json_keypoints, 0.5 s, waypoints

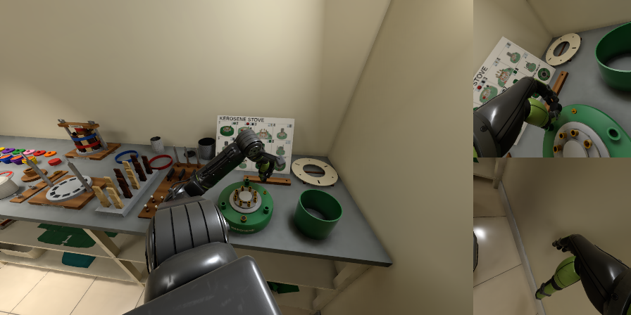R 224 -324 511, -10 -20 -97, 99 7 -12, 96, tips 15 -12 123, 21 106 124, 4 106 125, -13 107 122, -28 104 102. L 354 480 1007, -1 2 -100, -91 -41 0, 15, tips 15 -31 124, 25 -60 125, 6 -63 124, -10 -43 56, -22 -42 51. Base. Head 66 35. Camera 55 82 1437, 33 75 -57, 92 -40 0
{"right": {"points": [235.9, -300.4, 628.1, 166.3, -328.7, 518.0, 281.2, -320.2, 504.4], "thumb": [15.0, -12.1, 123.1], "index": [21.1, 105.7, 124.2], "middle": [4.0, 106.4, 125.3], "ring": [-12.5, 106.7, 121.6], "little": [-28.2, 104.4, 102.2]}, "left": {"points": [355.6, 476.9, 1126.6, 338.3, 472.3, 1006.6, 370.5, 486.9, 1006.6], "thumb": [14.7, -31.4, 123.9], "index": [24.9, -60.1, 125.5], "middle": [6.0, -63.5, 124.4], "ring": [-10.0, -43.2, 55.6], "little": [-21.9, -42.1, 50.5]}, "base": [0.0, 0.0, 0.000], "head": [1.157, 0.610]}

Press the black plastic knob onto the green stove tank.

{"right": {"points": [235.5, -300.5, 628.1, 166.1, -328.8, 518.0, 281.0, -320.4, 504.4], "thumb": [14.9, -12.0, 123.1], "index": [21.1, 105.6, 124.3], "ring": [-12.6, 106.7, 121.6]}, "left": {"points": [365.2, 471.1, 1097.6, 352.7, 467.0, 977.9, 372.2, 475.0, 977.4], "thumb": [18.0, -45.3, 120.1], "index": [21.6, -48.0, 121.1], "middle": [6.0, -58.2, 121.8], "ring": [-10.4, -42.8, 55.7], "little": [-21.1, -41.3, 51.2]}}
